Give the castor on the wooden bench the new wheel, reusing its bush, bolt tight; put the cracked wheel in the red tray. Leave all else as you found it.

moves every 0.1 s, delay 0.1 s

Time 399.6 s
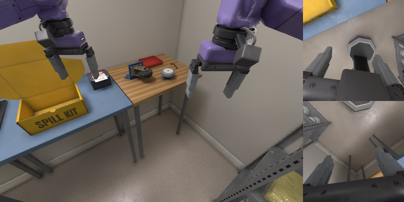C542 R539555315499600501400499499094e603528268 L442556339500600500600500502094e404525268 E499542

hold
R500498500 L500498500
R500494500e500494500 L500494500e500494500
R500488500e500488500 L500488500e500488500
R500481500e501480500 L500480500e499480500
R500474499e500474500 L500474499e500474500
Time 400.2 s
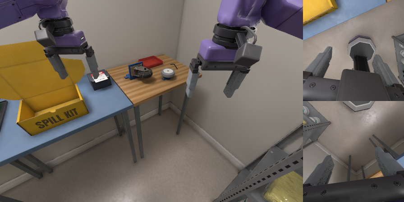C542 R539555315499600500400499499094e603528268 L442556339500600500600500502094e405525268 E499542

R500468499e499470499 L500467499e502470500
R500465500e498468498 L500465500e503469499
R500467500e498469499 L500467500e502469500
R500469500e499470500 L500470500e501470500
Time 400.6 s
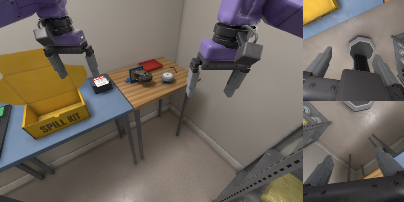C542 R539555315499600501400499499094e603527268 L442555339500600500600500502094e405523268 E499542

R500471500e500471500 L500471500e500471500
R500471500e500471500 L500471500e500471500
R500471500e500470499 L500470500e500471500
R500470500e500470499 L500470500e500471500
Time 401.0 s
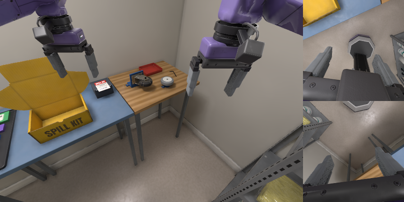C542 R539554315499600501400499499094e602528268 L442554339500600500600500502094e405524268 E499542

R500470500e500470500 L500471500e500471500
R500471500e500471501 L500471500e500471500
R500472500e501472501 L500472500e500471500
R500471500e500472500 L500471500e500471500
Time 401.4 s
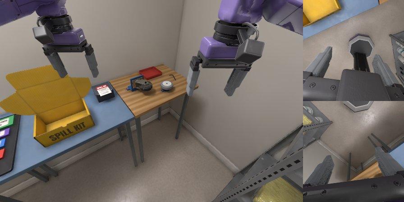C542 R539554315499600501400499499094e602528268 L442554339500600500600500502094e405524268 E499542

R500471500e500472500 L500471500e500471500
R500471499e500471500 L500471499e500471500
R500471499e500471500 L500471499e500471500
R500473500e501472500 L500473499e499472500
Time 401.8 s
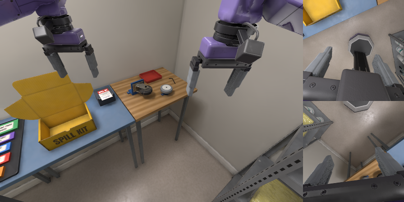C542 R539554315499600501400499499094e602528268 L442554339500600500600500502094e405524268 E499542

R500476500e502474501 L500476500e497473500
R500482500e503479502 L500482500e497478501
R500489500
L500495500
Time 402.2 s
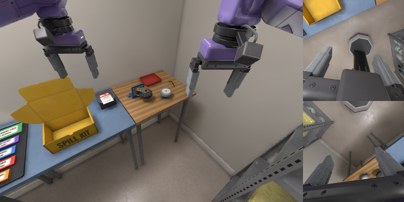C542 R539555315499600500400499499094e603528268 L442556339500600500600500502094e405524268 E499542

hold
hold
R489507500
R477517500 L500499500
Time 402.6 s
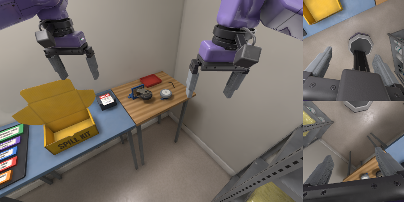C542 R539555315499600500400499499094e603529268 L442556339500600500600500502094e404525268 E499542

R462530501
R451539502
R445545502
R442548501
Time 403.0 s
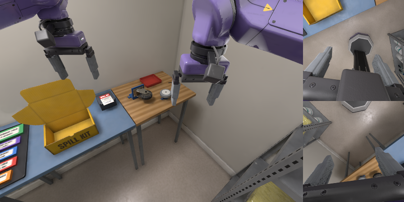C542 R527564316500600501400500499094e599530274 L442556339500600500600500502094e404525268 E499542

R442547501
R444545501
R453539501
R463530500
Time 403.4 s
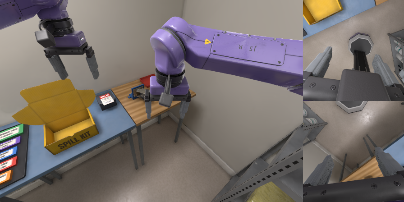C542 R510579316500600500400500499094e589533285 L442556339500600500600500502094e404525268 E499542

R477519500
hold
hold
hold
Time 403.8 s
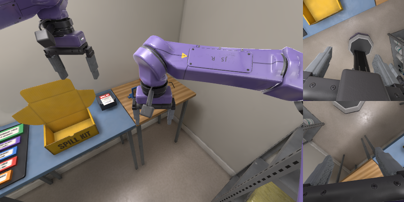C542 R502586316500600500400500499094e582535290 L442556339500600500600500502094e405525268 E499542

hold
hold
B502500499
B506500495
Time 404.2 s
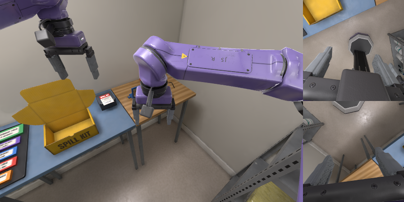C542 R502586316499600501400499499094e582535290 L442556339500600500600500502094e404525268 E499542

B514500490
B522500484
B529499479
B536499473
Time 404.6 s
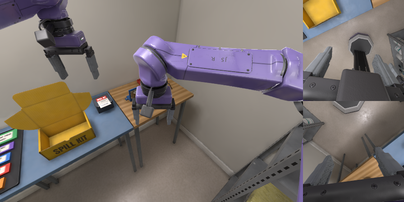C542 R502585317499600501400499499094e581535290 L442556340500600501600500502094e404525267 E499542

L502501503 B543499468
B550498465
B555498459
B561498456
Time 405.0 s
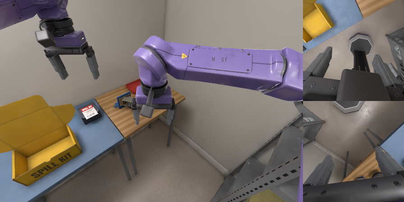C542 R502585317500600501400500499094e581535289 L442556340500600501600500502094e404525264 E499542

B565497453
B570497449
B573496448
R502500500 B575496447
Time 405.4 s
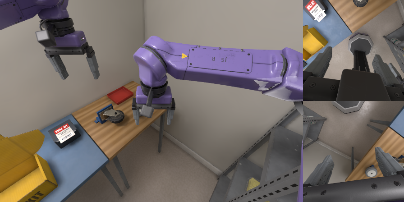C542 R502586317500600501400500499094e581535288 L442556340500600500600500502094e404525263 E499542

B576496444
B578496445
B578496444
B577496444
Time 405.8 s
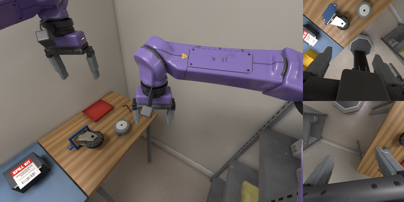C542 R502586316500600501400500499094e581535288 L442556339500600500600500502094e404525262 E499542

B576496445
B574496447
B571496449
B567497452
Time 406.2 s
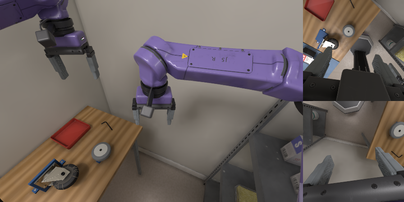C542 R502586316499600500400499499094e581535287 L442556339500600500600500502094e404525262 E499542

B563497456
B558497459
B553498462
B546498468
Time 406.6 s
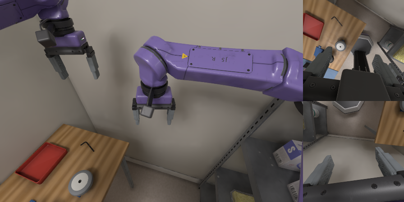C542 R502586316499600500400499499094e581535288 L442556339500600500600500502094e404525263 E499542

B540498472
B533499476
B525499484
R499499498 L498499497 B517499489
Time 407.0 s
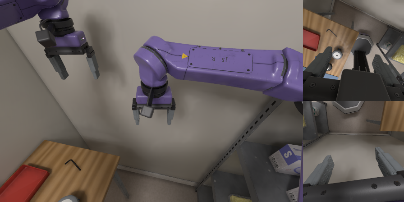C542 R502586316499600500400499499094e581535288 L442556339500600500600500502094e404525266 E499542

B510499492
B504499498
B501499506
B501499516
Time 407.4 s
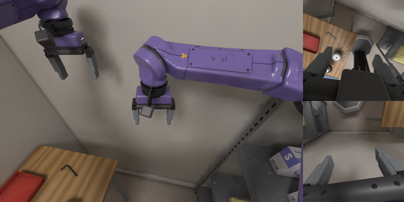C542 R502586316499600500400499499094e582535289 L442556339500600500600500502094e405525268 E499542

B502499528
R498500501 B502499540
B503499550
L498500499 B504500558
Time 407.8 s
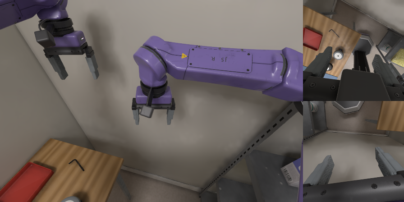C542 R502586316499600500400499499094e583535288 L442556339500600500600500502094e405525269 E499542

L498499498 B505500566
R499500499 B506500574
L499500499 B506500580
B507500584
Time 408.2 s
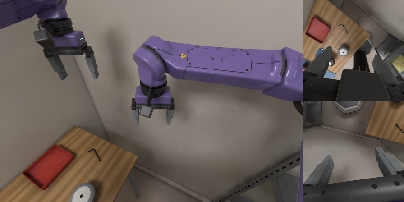C542 R501585316499600501400499499094e583535287 L442556339500600500600500502094e406525270 E499542

B507500587
B507500588
B506500589
B506500587
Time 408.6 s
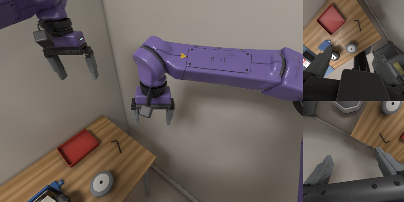C542 R501586316499600500400499499094e584535287 L441556339500600500600500502094e406525270 E499542

B507500584
B507500580
B506499574
B505499567
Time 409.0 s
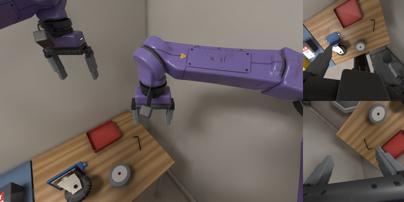C542 R501586316499600500400499499094e583535288 L441556339500600500600500502094e406525270 E499542

B505499558
L501499499 B504499549
B503499539
R502500500 B503499528
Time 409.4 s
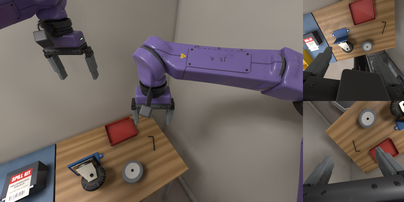C542 R501586316500600500400500499094e583535289 L441556339500600500600500502094e405525269 E499542

L502500500 B502499517
L503500501
R502500500
hold
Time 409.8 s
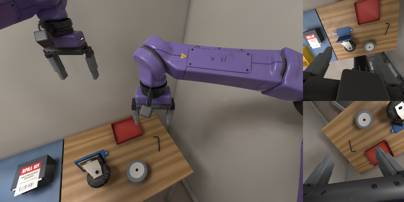C542 R502586316500600500400500499094e582535290 L442556339500600500600500502094e404525267 E499542

hold
hold
hold
hold
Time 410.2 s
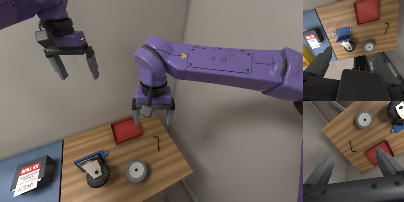C542 R502586316499600501400499499094e582535290 L442556339500600500600500502094e404525268 E499542

hold
B500500500
E504512
E512536
E520562
E523573
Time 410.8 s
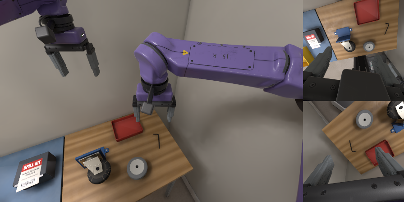C544 R503585317499600501400499501094e582534289 L443555340500600500600500500094e405524269 E500544

E519561
hold
hold
hold
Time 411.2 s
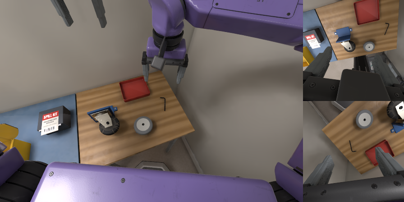C559 R510580319499600501400499509094e587529286 L453550348500600500600500492094e409519280 E505559

hold
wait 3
R500501501
R499503505500499500500
R498508512501498501500e499511509
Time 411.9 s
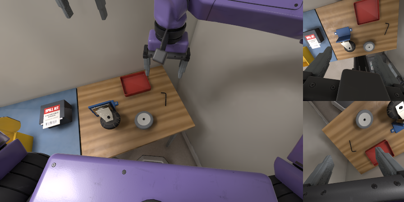C560 R511580320499600501400499509094e587529285 L453550349500600500600500491094e409518281 E505560

R496515522502497502500e498521516
R495524532502497503500e498532523
R495533541502496503500e496541527
R496542547503496503500e494550529
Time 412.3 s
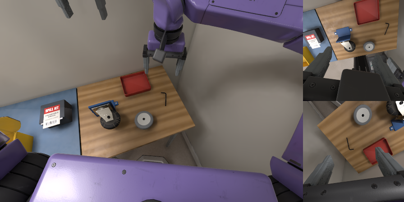C560 R509584327497600502400497506094e587534289 L453550349500600500600500492094e409519281 E505560

R497552551503497503500e494559528
R499562551503498503500e493567526
R503571549e492573522
R507579545501500501500e492576516
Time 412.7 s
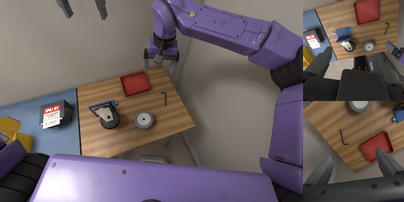C560 R508598341495600504400494503094e585551298 L453550349500600500600500491094e409518281 E505560

R511584538500501499500e491575509
R514587530499502498500e491573503
R516584521499502497500e492566498
R517578512498502496500e492560494
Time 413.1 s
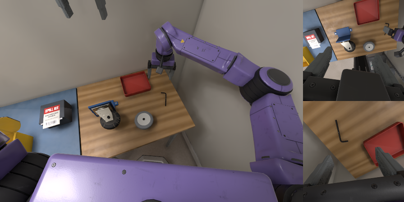C560 R511623354495600503400494503094e582574302 L453550349500600500600500492094e409518281 E505560

R516567505498502496500e494549492
R513552501498502496500e495538492
R509535499e497525494
R505519499
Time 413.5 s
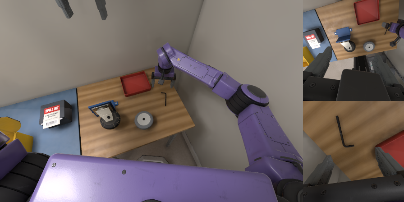C560 R516647357499600500400499506094e579591301 L453550349500600500600500491094e409518281 E505560

hold
hold
hold
hold
R502501491
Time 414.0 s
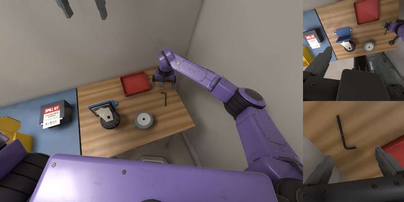C560 R517650357500600500400500506094e579595300 L453550349500600500600500491094e409518281 E505560

R504501482501501500500
R509501471500501500500
R513500466
R514499468499500500500
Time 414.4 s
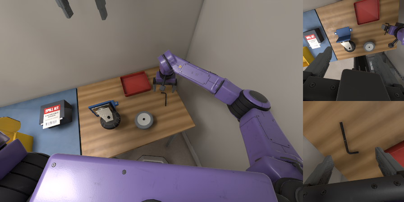C560 R519651351500600501400500507094e583595298 L453550349500600500600500491094e409519281 E505560

R512499473499499500500
R508500482
hold
hold
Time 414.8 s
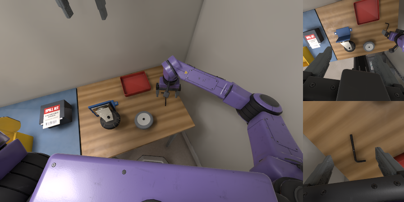C560 R522651343500600501400500506094e591596295 L453550349500600500600500491094e409519281 E505560

hold
hold
R499510496499501500460
R499521491499501499460e499513495
R498529489499502499460e499518493
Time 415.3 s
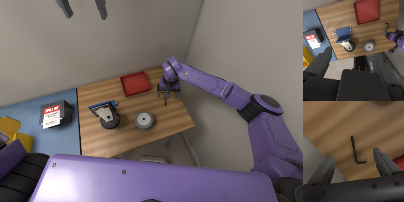C560 R522652342500600500400500507070e591596295 L453550349500600500600500492094e409519281 E505560

R499529490500502499467e499518492
R499524493
R500520495
R500517498
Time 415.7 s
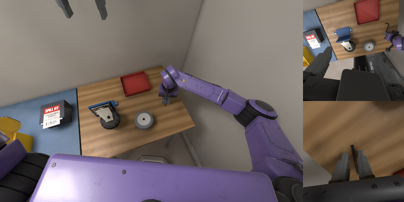C560 R522661339501600499400501508022e591602292 L453550349500600500600500492094e409519281 E505560

R500515498
R500511500
hold
hold
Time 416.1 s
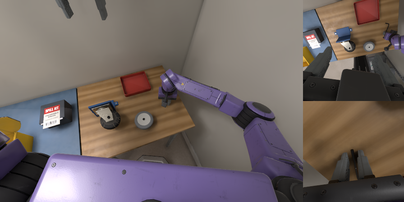C560 R522665339501600499400501509022e590604292 L453550349500600500600500491094e409519281 E505560

hold
R500500500500500501478
hold
hold
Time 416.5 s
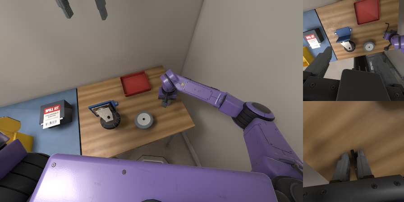C560 R522666339501600499400501509020e590604291 L453550349500600500600500491094e409519281 E505560

hold
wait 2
R500486500
R500472500
R500453500e506478508
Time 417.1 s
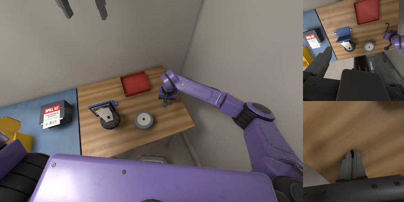C560 R522665339500600499400500509006e591604291 L453550349500600500600500491094e409519281 E505560

R500441500e505473510
R500435500e504469511
R500434499e503467511
R500443499e502470509
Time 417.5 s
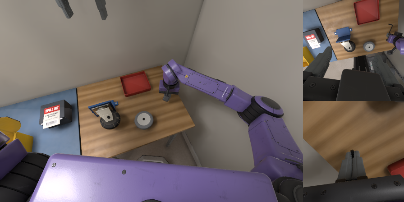C560 R522649339500600500400500509006e593597294 L453550349500600500600500491094e409518281 E505560

R500455499e500476507
R500472500
hold
hold
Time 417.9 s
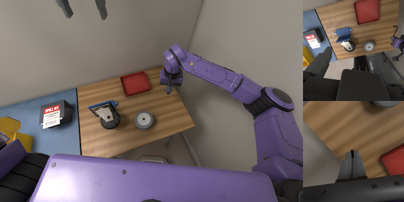C560 R522633339500600499400500509006e593588296 L453550349500600500600500492094e409518281 E505560

hold
hold
B500500501
B500500508
B500500523
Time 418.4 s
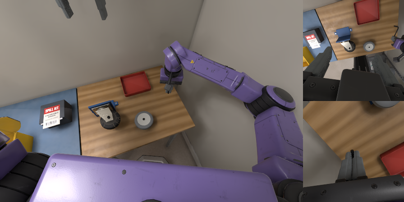C560 R522632339500600499400500509006e593588296 L453550349500600500600500491094e409519281 E505560

R499500499 B500500540
R497499499500499499500 L497500499 B500500555
L496500499 B500500566
R497499500 L496500499 B500500573
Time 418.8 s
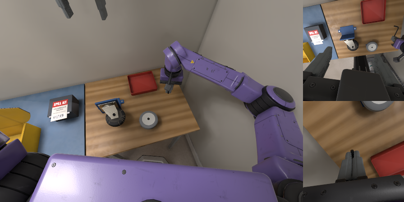C560 R522632339500600499400500508006e593588296 L453550349500600500600500492094e408518281 E505560

B500500575
B500500573
B500500567
B500500557
